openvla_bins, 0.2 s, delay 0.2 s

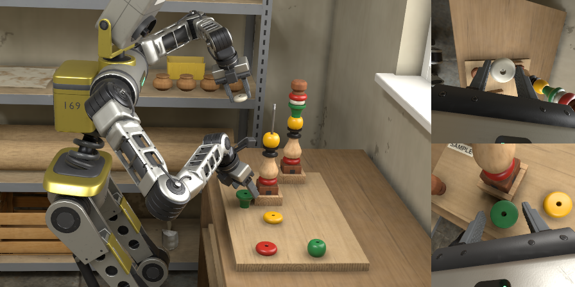R 85 130 1935, 40 61 69, 68 31 -67, 68. L 77 -150 2126, 30 77 56, 95 -24 -19, 44. Base. Camera 921, 5 -93 -37

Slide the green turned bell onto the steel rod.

128 131 129 128 128 128 157 128 128 128 128 128 128 80 128 128 128
